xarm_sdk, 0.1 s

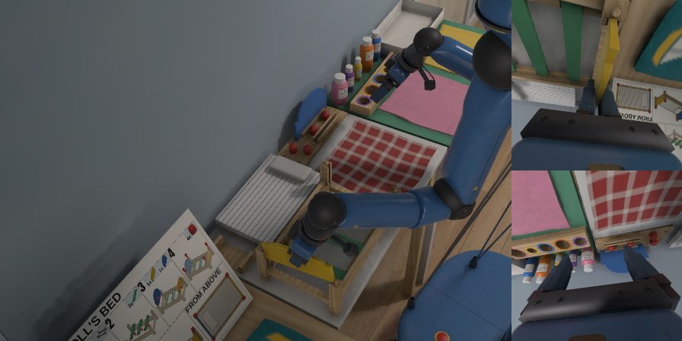R 511 -73 161, 49 9 -87, -17 99 0, 94. L 313 542 154, 32 6 -95, -18 98 0, 12. Base. Camera -254 1136 1312, 52 -46 -72, -72 -68 -9
right.set_servo_cartesian([510.5, -73.1, 160.9, 179.8, 30.0, -170.3])
right.set_gripper_position(850)
left.set_servo_cartesian([312.9, 541.5, 154.4, 179.9, 19.1, -169.7])
left.set_gripper_position(108)
base.move(0.0, 0.0, 0.0)

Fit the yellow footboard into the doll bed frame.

right.set_servo_cartesian([510.4, -73.2, 160.8, 179.8, 30.0, -170.3])
left.set_servo_cartesian([311.6, 541.2, 159.9, 180.0, 21.6, -169.7])
left.set_gripper_position(1)
base.move(-0.1, -0.1, 0.0)
